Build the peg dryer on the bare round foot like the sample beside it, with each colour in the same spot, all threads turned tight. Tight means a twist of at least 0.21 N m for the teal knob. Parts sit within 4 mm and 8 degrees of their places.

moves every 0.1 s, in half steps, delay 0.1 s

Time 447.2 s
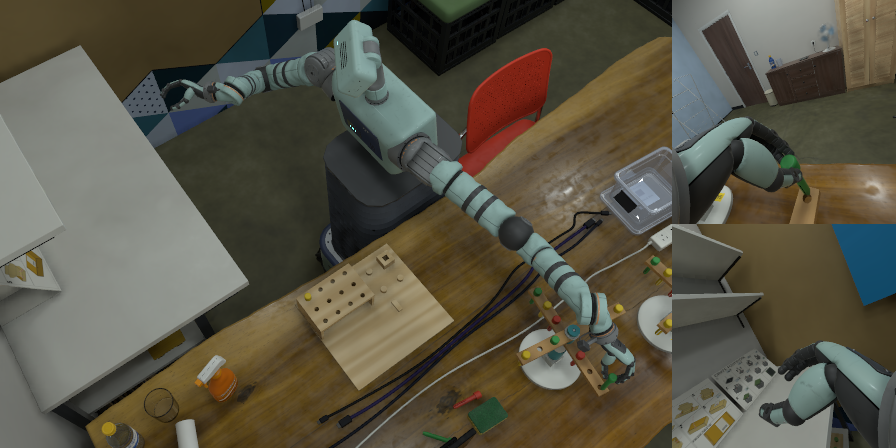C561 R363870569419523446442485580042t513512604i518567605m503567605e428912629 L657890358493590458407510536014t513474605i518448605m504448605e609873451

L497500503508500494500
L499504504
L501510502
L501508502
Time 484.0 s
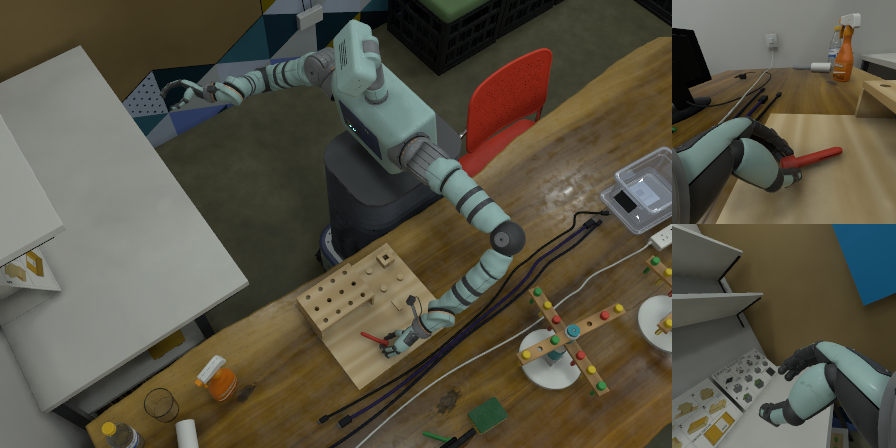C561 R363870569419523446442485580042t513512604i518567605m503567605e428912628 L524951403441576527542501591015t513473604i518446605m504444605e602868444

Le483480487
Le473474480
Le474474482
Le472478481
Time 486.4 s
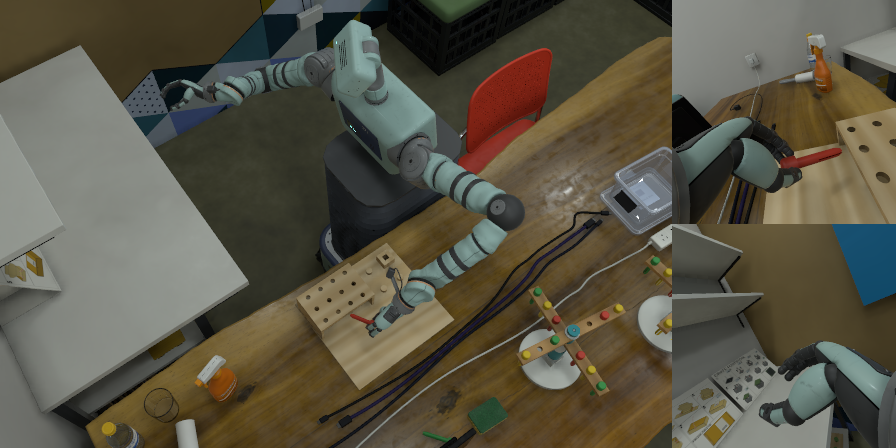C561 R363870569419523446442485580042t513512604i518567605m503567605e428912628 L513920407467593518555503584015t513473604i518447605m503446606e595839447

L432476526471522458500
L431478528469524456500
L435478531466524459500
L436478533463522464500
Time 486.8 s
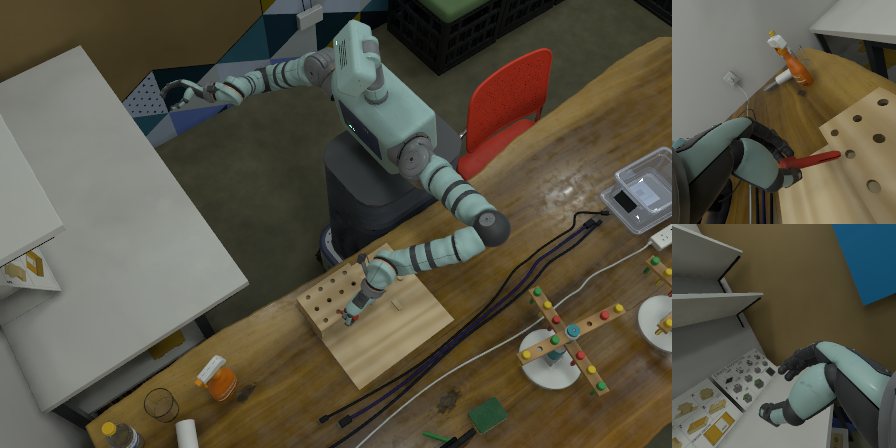C561 R363870569419523446442485580042t513512604i518567605m503567605e428912628 L499916412499600499569501572015t513473604i518447605m503446606e586844438

L438480534460522467500
L440480535458524467500e401530461
L439478536455524468500
L441480537455524470500
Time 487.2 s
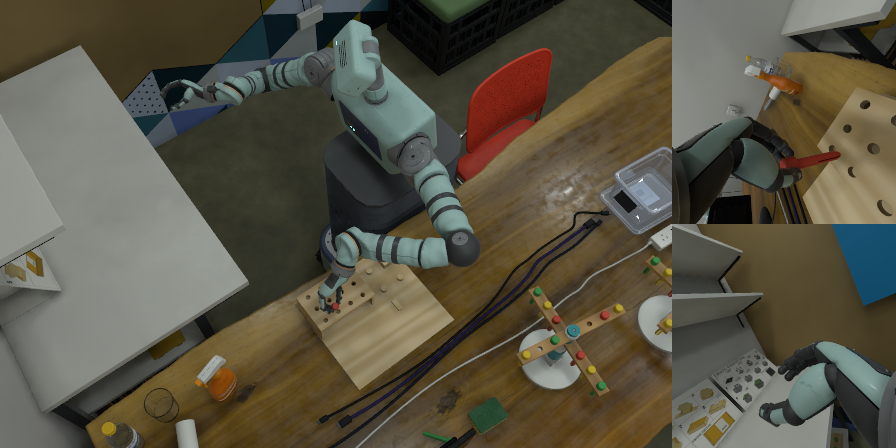C561 R363870569419523446442485580042t513512604i518567605m503567605e428912628 L485912419521592467581503559014t513473604i518447605m503446606e568851429

L446490536456522471500
L451498532460520472500
L467512522473514480500
L486528511
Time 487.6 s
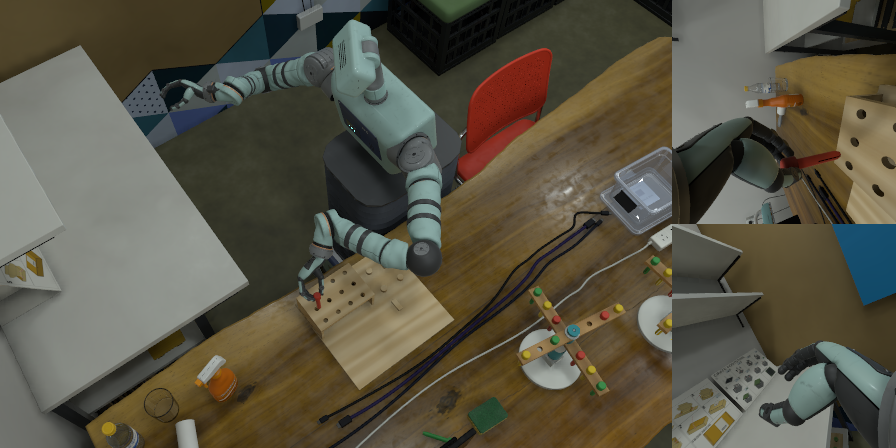C561 R362871569419523446442485580042t513512604i518567605m503567605e428912628 L474910425530572437590501544014t513473604i518447605m503446606e545857426

L499526504
L504512501
L504502499500500500500
hold
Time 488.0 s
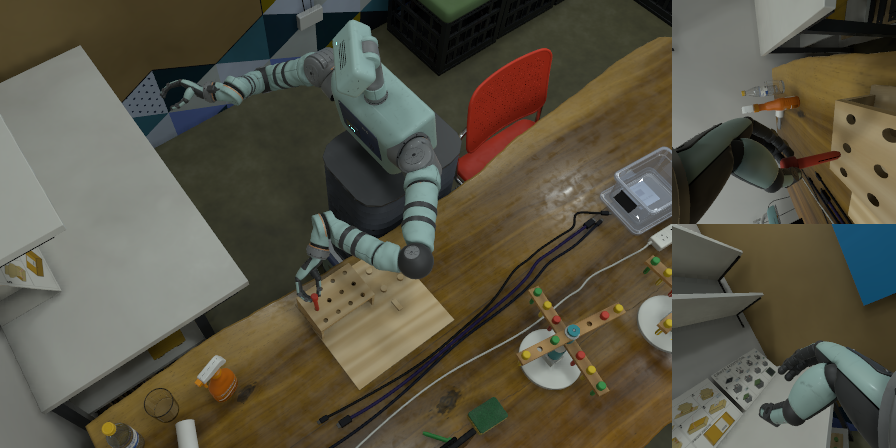C561 R363870569419523446442485580042t513512604i518567605m503567605e428912628 L473914426531570435590500543014t513473604i518447605m503446606e541861426

L502496501
hold
L502498501501500502500
L504500501507500506500
L505502504510500507500
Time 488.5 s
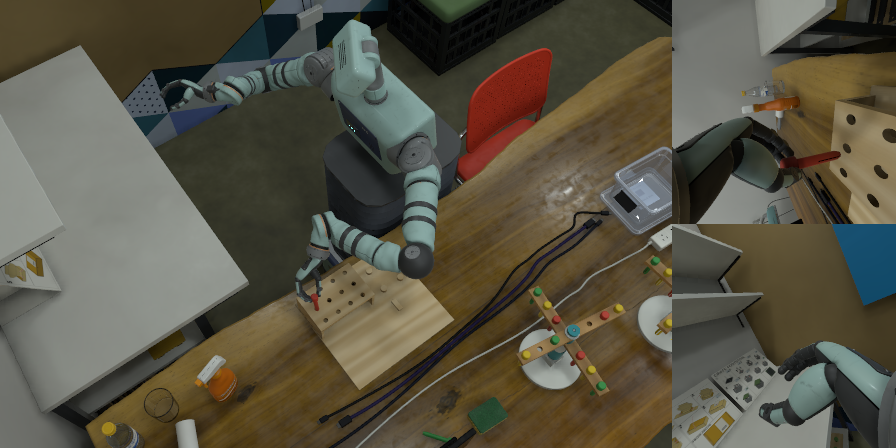C561 R363870569419523446442485580042t513512604i518567605m503567605e428912628 L473915426530571436590501543014t513473604i518447605m503446606e541861426

L505504504510500507500
L503504503508500507500
L503508503
L502512501501500502500
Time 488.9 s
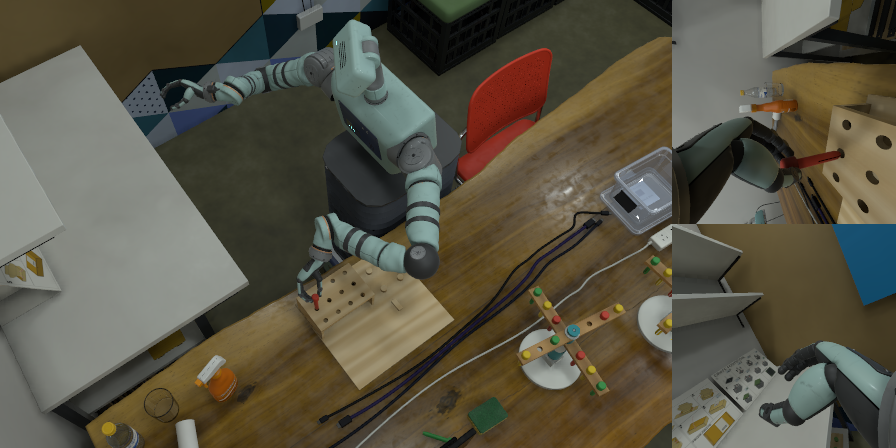C561 R363870569419523446442485580042t513512604i518567605m503567605e428912628 L473916427527576441590502543014t513473604i518447605m503446606e544861425

hold
L501500502
Lt499494499m501504499
hold
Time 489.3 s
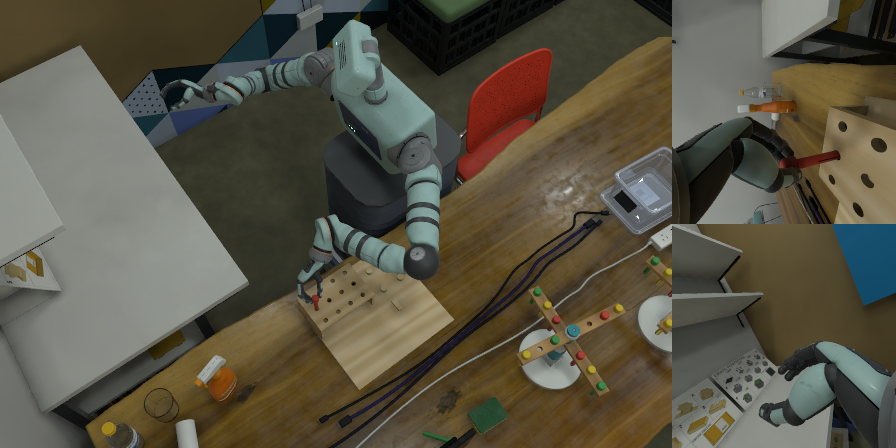C561 R363870569419523446442485580042t513512604i518567605m503567605e428912628 L473918427526577442590502543014t513473604i518447605m503446606e544862425

hold
hold
L504498499
hold
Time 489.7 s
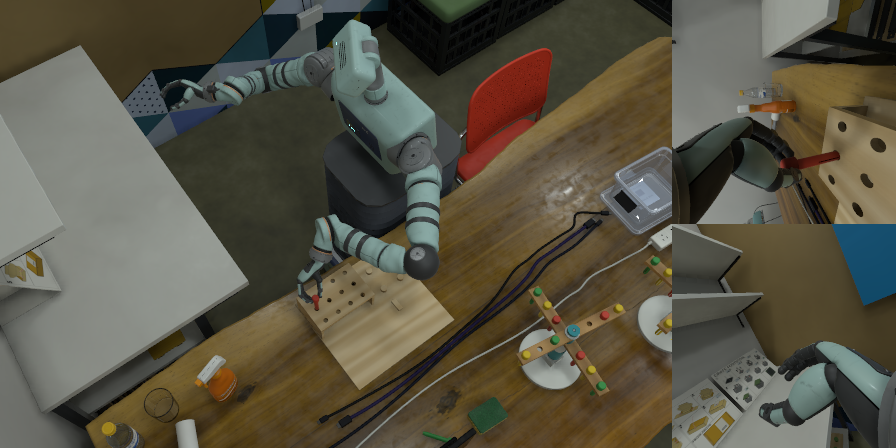C561 R363870569419523446442485580042t513512604i518567605m503567605e428912628 L473918426526577442590502543015t512474605i518447605m504446606e544862425

L502498501t501492498m500503498
hold
hold
L501518502
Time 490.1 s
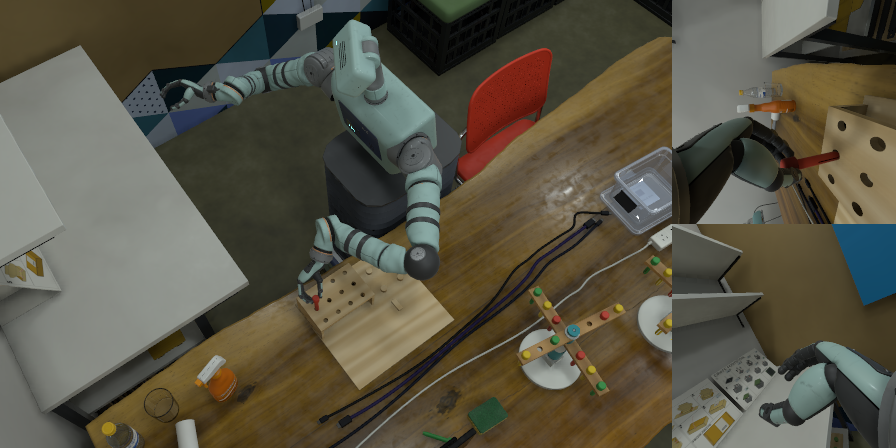C561 R363870569419523446442485580042t513512604i518567605m503567605e428912628 L473918426526577442590502543015t512474605i518447605m503446605e544862425

L501538502
L502546501
L502548499
L502542501e489518501
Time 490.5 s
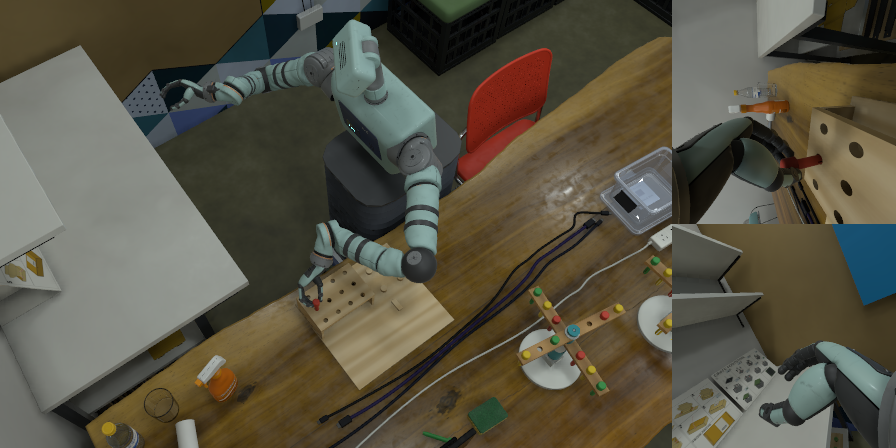C561 R363870569419523446442485580042t513512604i518567605m503567605e428912628 L473928426526577441590502543015t513474605i518447605m503446605e543868425

L502534501e491514502
L502518501
hold
L503498503
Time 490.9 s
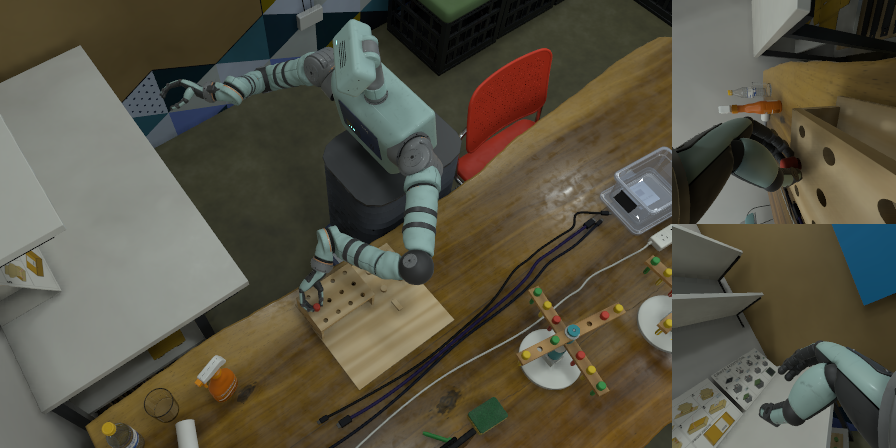C561 R363870569419523446442485580042t513512604i518567605m503567605e428912628 L473933426526577441590502543015t513474605i518447605m503446605e542870426

hold
Lt501494498i500502499m500502499
Lt500498500i500501500m500501500
Lt500501500i500499500m500499500
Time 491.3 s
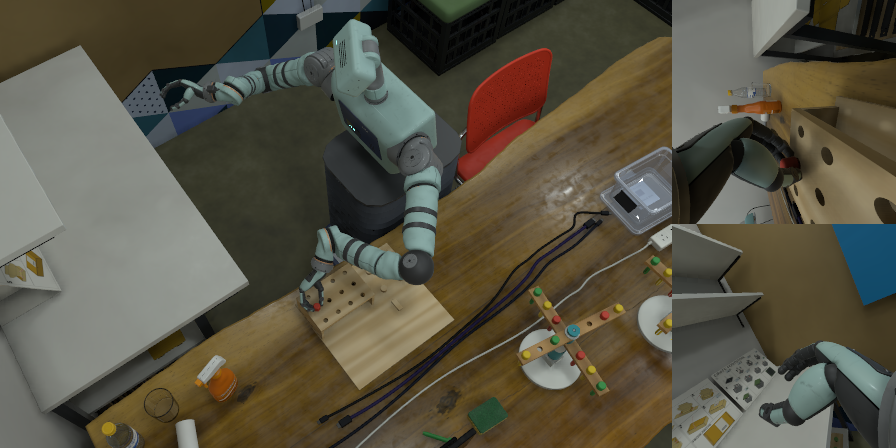C561 R363870569419523446442485580042t513512604i518567605m503567605e428912628 L473933427526577441590502543015t513474605i518447605m503446605e542870426

Lt500502500i500499500m500499500
Lt500502500i500498500m500498500
Lt500502500i500497500m500497500
Lt500507500i500494500m500494500
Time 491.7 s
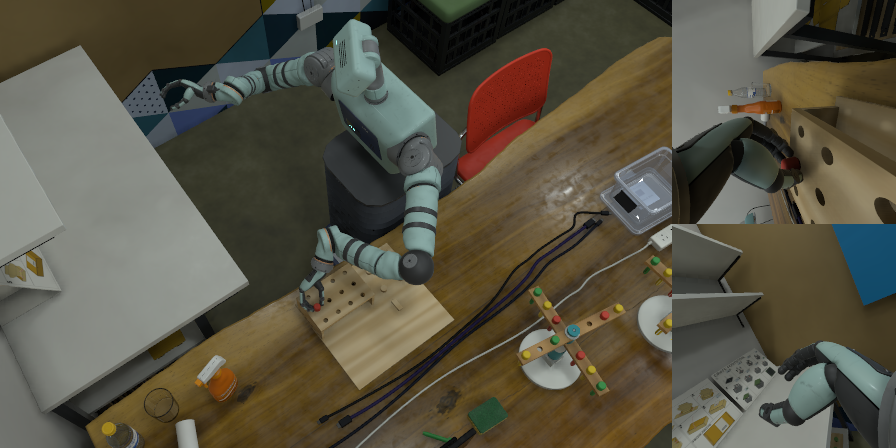C561 R363870569419523446442485580042t513512604i518567605m503567605e428912628 L473933427526577441590502543019t513476605i518445605m503443605e542870426

Lm500495500
Lm500497500
hold
Li500499501
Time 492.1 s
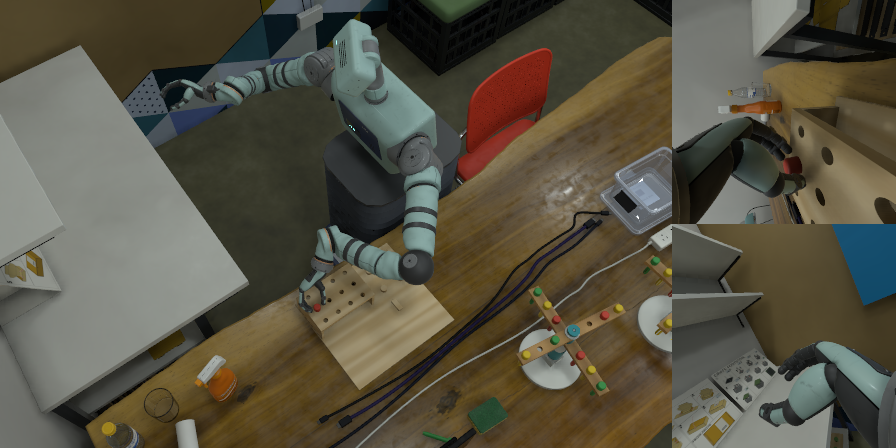C561 R363870569419523446442485580042t513512604i518567605m503567605e428912628 L473933427526577441590502543030t512482605i518440605m503439605e542870426

hold
L499494502
L496478513502500501500
L491462522506500502500
L496460513522494511500
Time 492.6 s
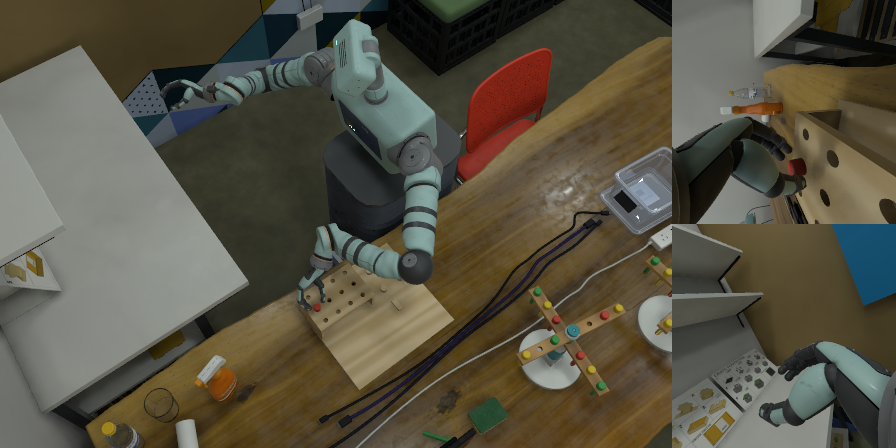C561 R363870569419523446442485580042t513512604i518567605m503567605e428912628 L472930428526578443590502543031t512483605i518439606m503439605e541870426

L504468495540490520500
L509474484548488527500
L512476481550486527500
L510478480548486529500
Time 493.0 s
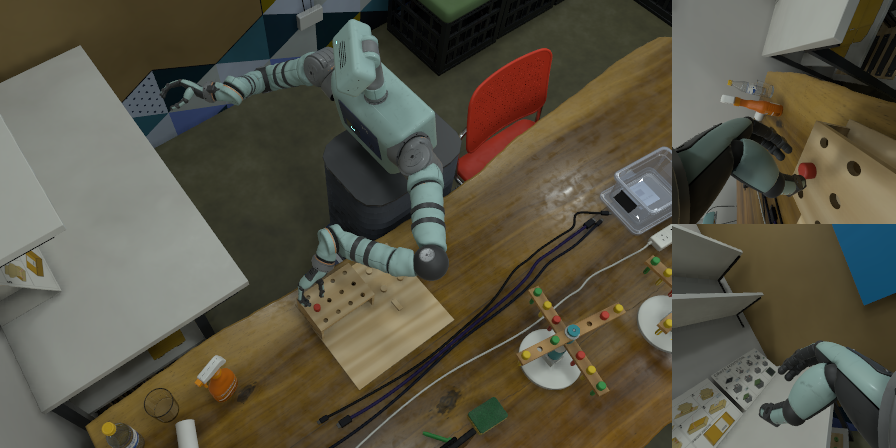C561 R363870569419523446442485580042t513512604i518567605m503567605e428912628 L472925428516594470586501551031t513483605i518439606m503439605e550863425

L507482483542488527500
L506492487530492519500
L504506493518496511500
L502508499508498507500
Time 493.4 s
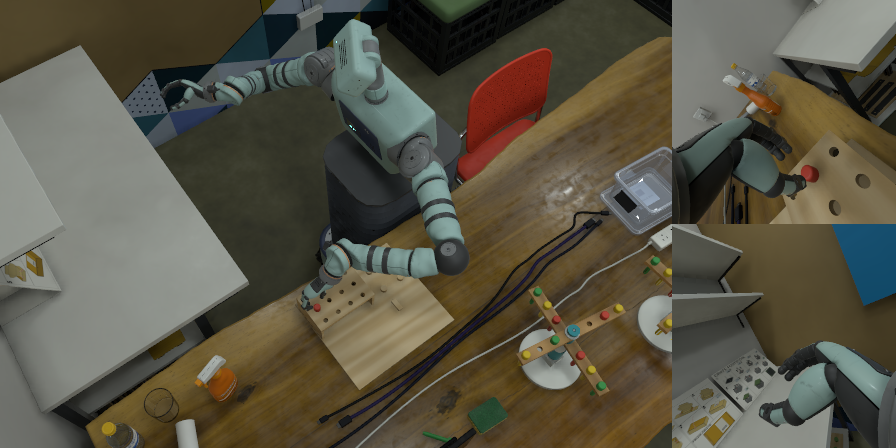C561 R363870569419523446442485580042t513512604i518567605m503567605e428912628 L473923426502600498582500557031t513483605i518439606m503439605e562859426

hold
hold
L504516501
L504534499
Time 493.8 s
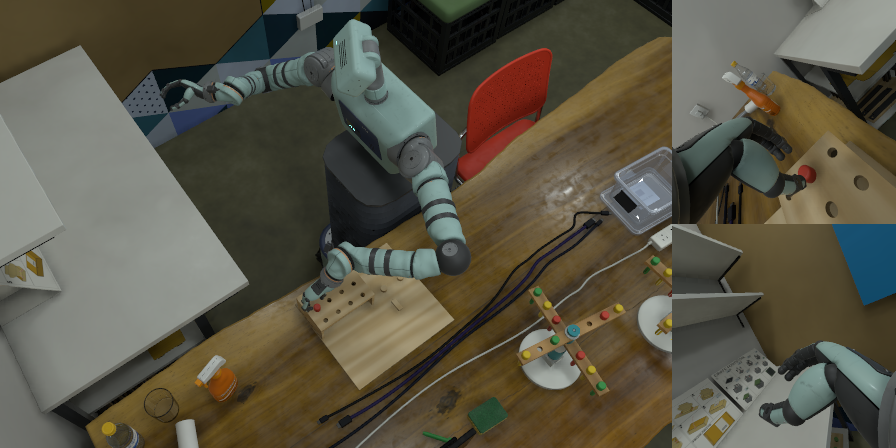C561 R363870569419523446442485580042t513512604i518567605m503567605e428912628 L473924425500600500582500558031t513483605i518439606m503439605e564859427

L504538501
L502532501
L502518501
hold
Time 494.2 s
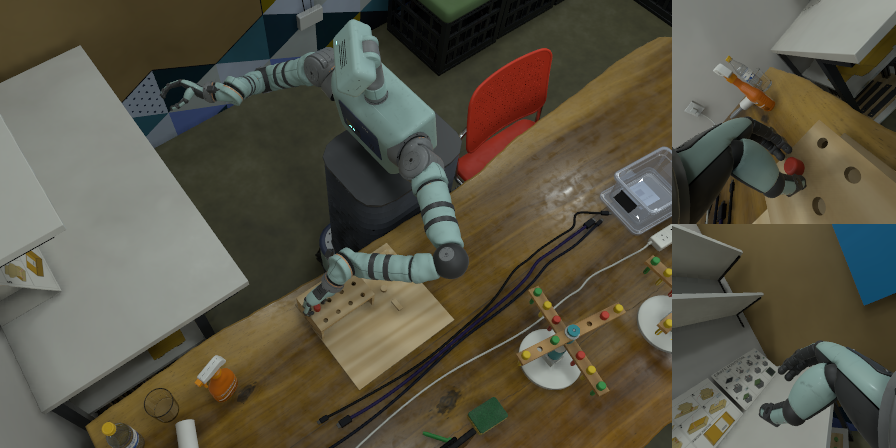C561 R363870569419523446442485580042t513512604i518567605m503567605e428912628 L474932425500600500582500558031t513483605i518439606m503439605e563863426

hold
hold
Lt500495500i500504500m500503500
Lt500493500i500507500m500509500
Lm500511500
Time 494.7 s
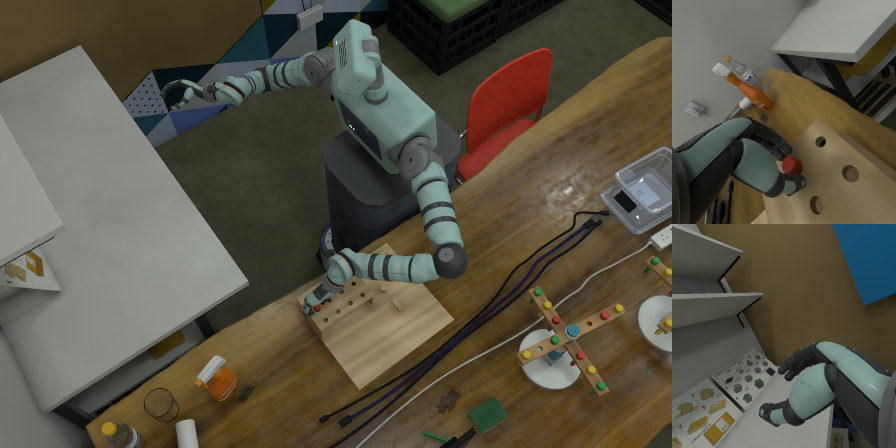C561 R363870569419523446442485580042t513512604i518567605m503567605e428912628 L474933425500600500582500558028t513481605i518441606m503440605e563864426

Lt500494500i500507500m500505500
Lt500494500m500504500
Lt500496499i500503499m500501499
Lt501493498i499505498m500503499
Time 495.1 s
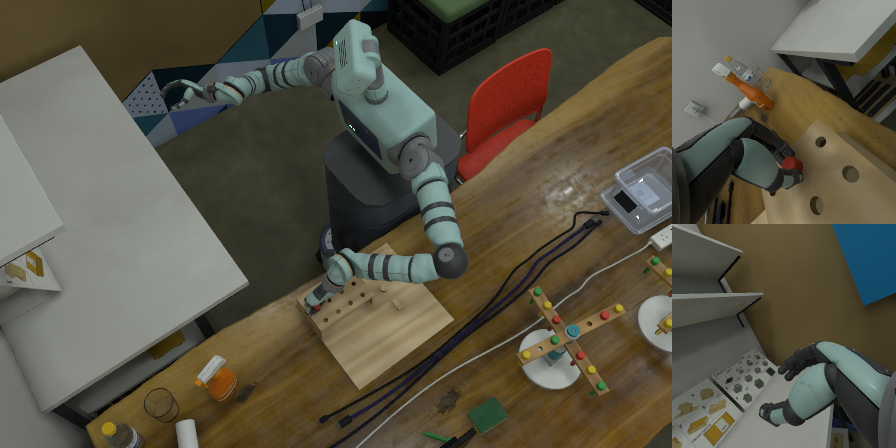C561 R363870569419523446442485580042t513512604i518567605m503567605e428912628 L474933425500600500582500558015t513475605i518447606m503447606e563864426

Lt501492497i499505498m500503498
hold
Lt501491497i500506498e500516500
Le506538502
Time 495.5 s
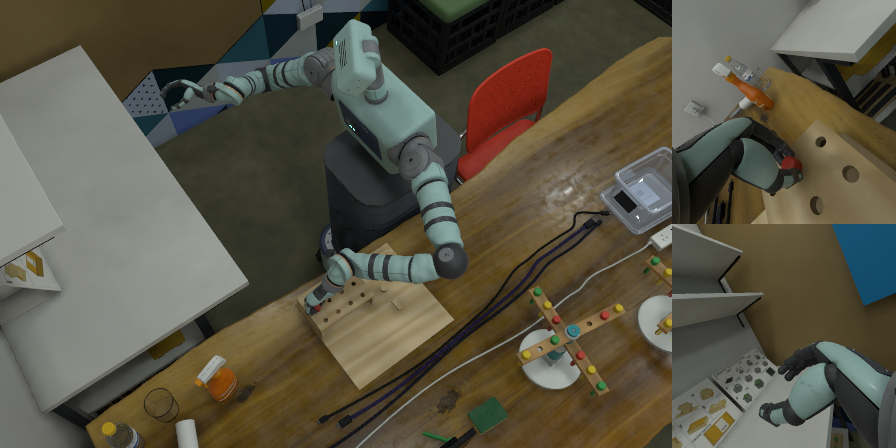C561 R363870569419523446442485580042t513512604i518567605m503567605e428912628 L474933425500600500582500558014t513474604i517448605m503448605e563864426

Lt500491497e513554504
Lm501503499e515560506
Le510566509
Le509574513
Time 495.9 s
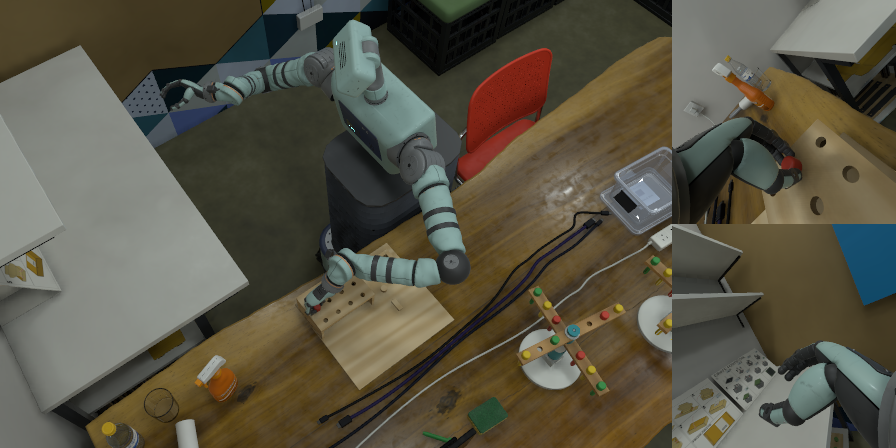C561 R363870569419523446442485580042t513512604i518567605m503567605e428912628 L474933425500600500582500558014t513474604i518448605m503448605e565874427

L499498502e505580518
Le500586523
Le495590530
L502492501e490586533
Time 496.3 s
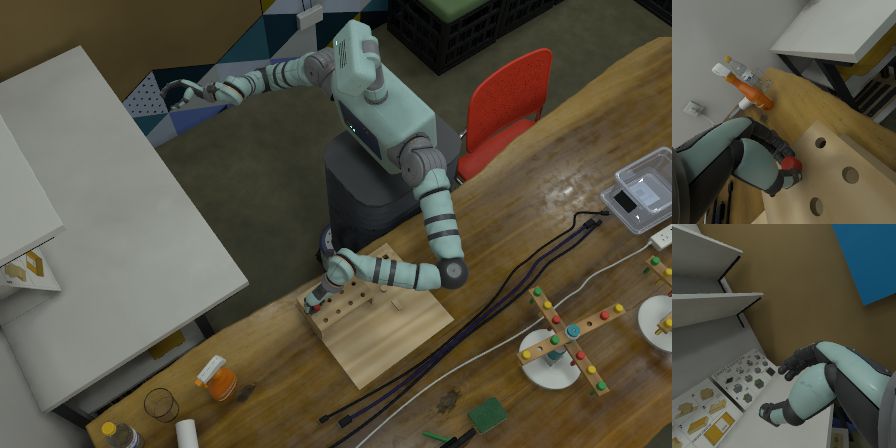C561 R363870569419523446442485580042t513512604i518567605m503567605e428912628 L473933425500600500582500558014t512474604i518448605m504448605e567890431

L502466501e487540515
L502442501e488490492
L502426501
L501420502t501491497m500505498
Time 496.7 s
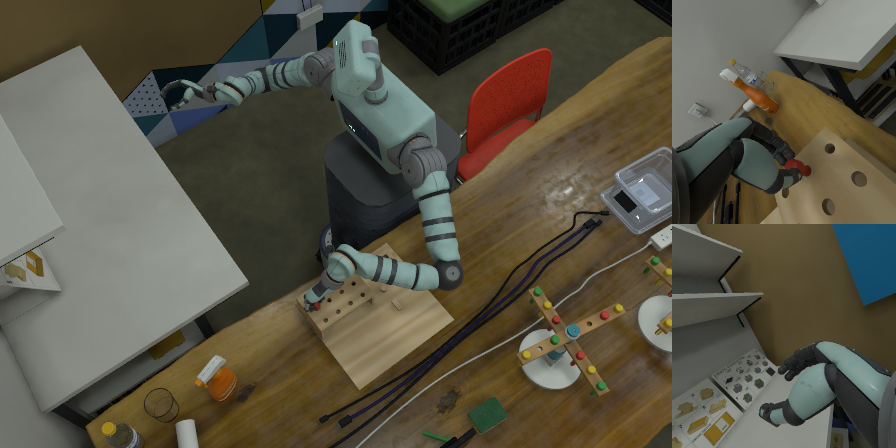C561 R363870569419523446442485580042t513512604i518567605m503567605e428912628 L474925425500600500582500558007t513470603i518452604m504449605e566899434

L501428502t501496499i500503499m500502499
L507440498500498500500t500506503i500496502m499499501
L537452488500490500500i500496501m500497501
L571460477500480500500t500501501i500500501m500500501e562454503
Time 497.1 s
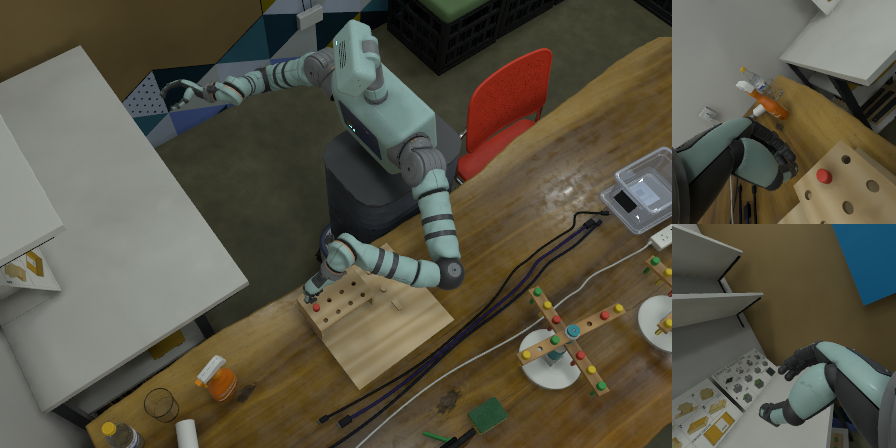C561 R363870569419523446442485580042t513512604i518567605m503567605e428912628 L475910425500600500581500559004t513468603i518452604m504451604e564889430

L601466467502474501500t500502501i500499501m500499501e589448518
L615470463502470501500e602446530
L576480476501480498500
L525492493i500499500
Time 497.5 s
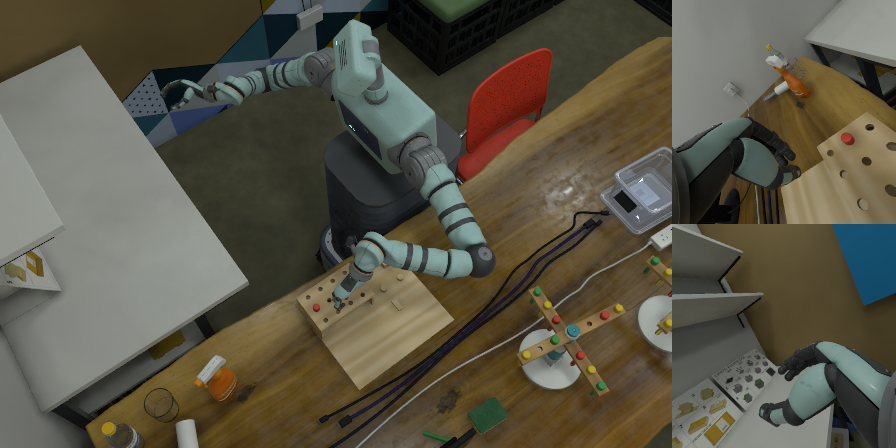C561 R363870569419523446442485580042t513512604i518567605m503567605e428913628 L496904418499600500568500573008t513471604i518451606m504450605e583878433

hold
hold
hold
hold
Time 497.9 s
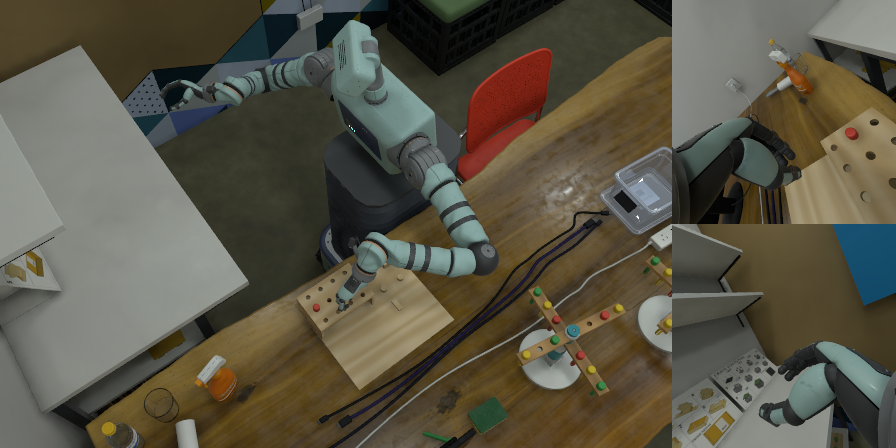C561 R362871569419523446442485580042t513512604i518567605m503567605e428913628 L496904417500600501567499574009t513472605i518450605m503450605e585876434

L484510506t500503500i500496500m500497500
L460526509500498500500t500509500i500491500m500491500
L438540513500496500500t500511500i500489500m500490500
L425550520499496502500t500508500i500492500m500492500e420562483
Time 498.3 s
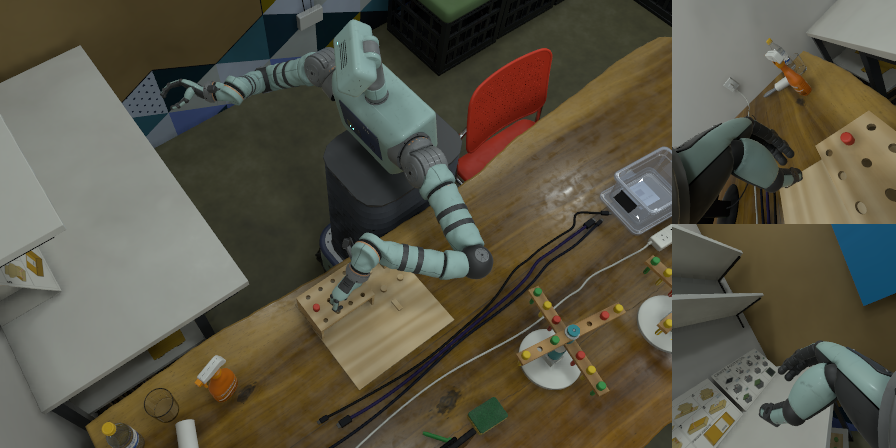C561 R363870569419523446442485580042t513512604i518567605m503567605e428913628 L491908418500600501566499575019t513476605i518445605m503445605e581878432

L425554530499496502500e415570492
L434554535498496501500
L456544529498496501500t500501500
L478534519
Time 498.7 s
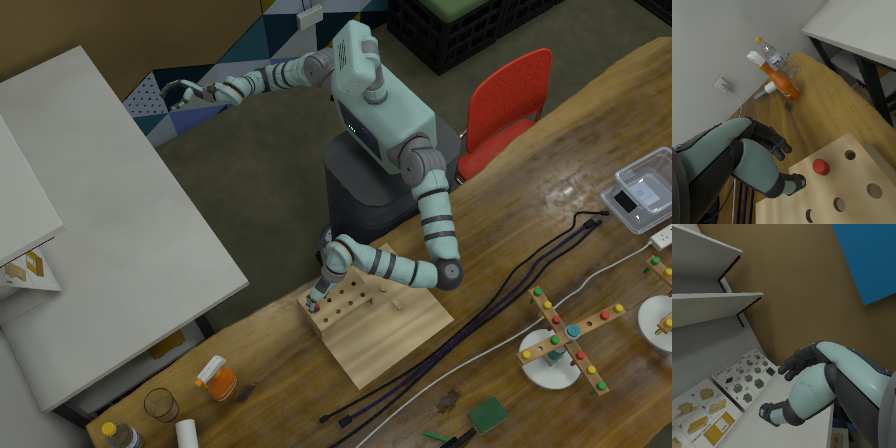C561 R363870569419523446442485580042t513512604i518567605m503567605e428912628 L475920424500600500564500577030t513482605i518439605m503439605e564891430

L491518508
L499504502
hold
hold
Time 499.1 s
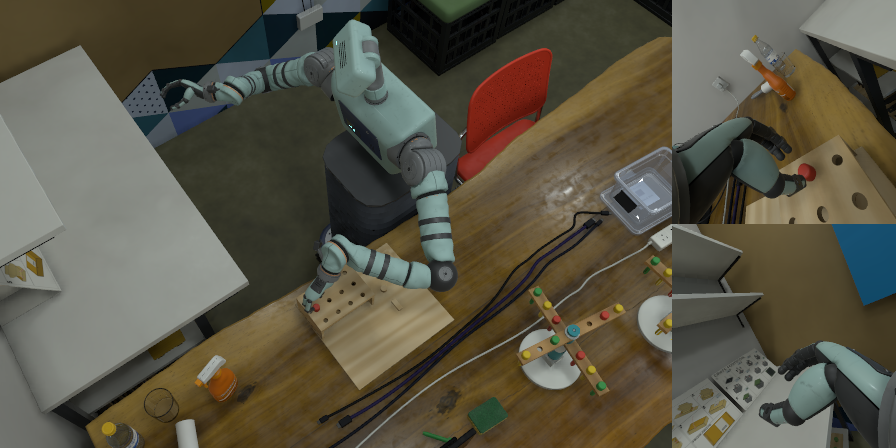C561 R363870569419523446442485580042t513512604i518567605m503567605e428912628 L473924426500600500564500577031t513482605i518439605m503439605e561895431

L502516499
L503536497
L502540499
L502534501
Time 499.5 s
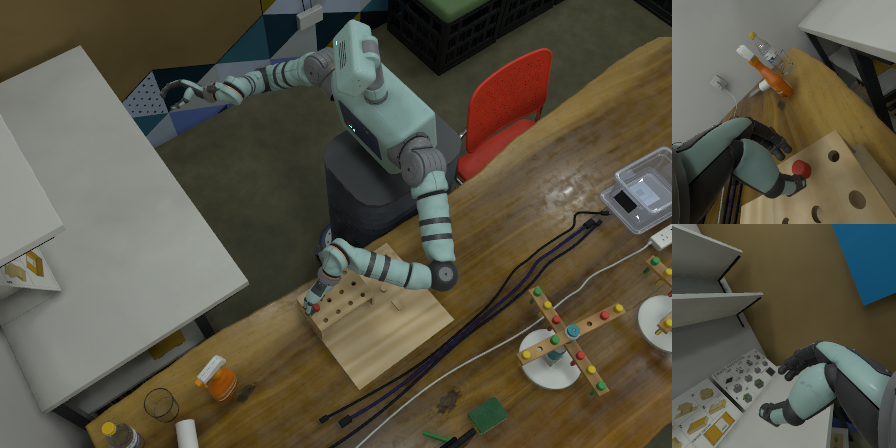C561 R363870569419523446442485580042t513512604i518567605m503567605e428913628 L473929425500600500564500577031t513482605i518439605m503439605e562897432

L501518502
hold
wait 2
L502498501t500494500i500506500m500506500
Lt500489500i500511500m500511500
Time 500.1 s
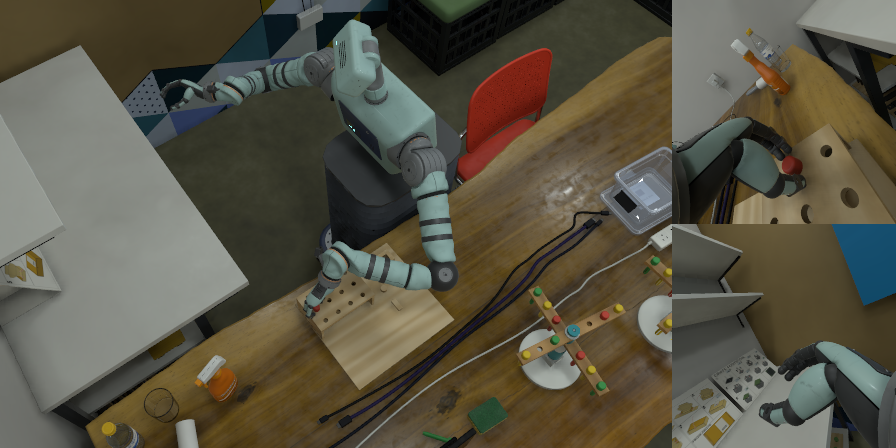C561 R363870569419523446442485580042t513512604i518567605m503567605e428912628 L473933425500600500564500577031t513482605i518439605m503439605e562900433

Lt500495499i500503499m500501499
Lt500499500i500502500m500501500
Lt500501500i500501500m500504500
Lt500496500i500504500m500504500
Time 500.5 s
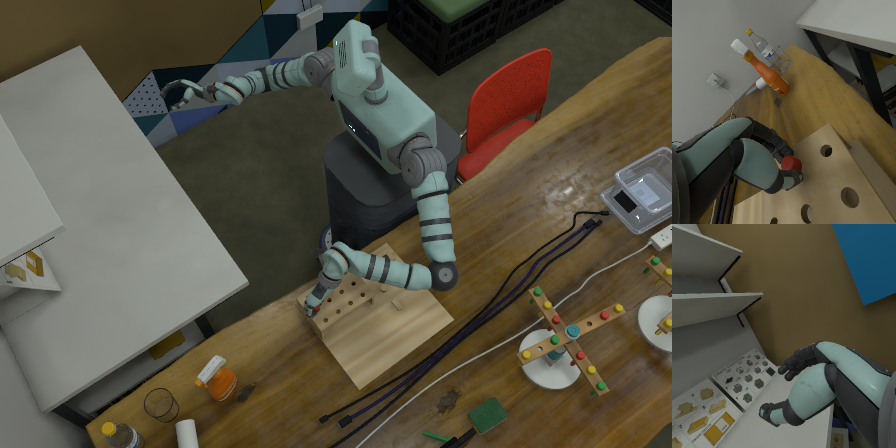C561 R363870569419523446442485580042t513512604i518567605m503567605e428912628 L473933425500600500564500577019t513476604i518445605m503444605e562900434

Lt501491498i500507498m500504499
Lt500499500i500502500m500501500
Lt500496499i500503499m500502499
Lt500493498i499505499m500504499
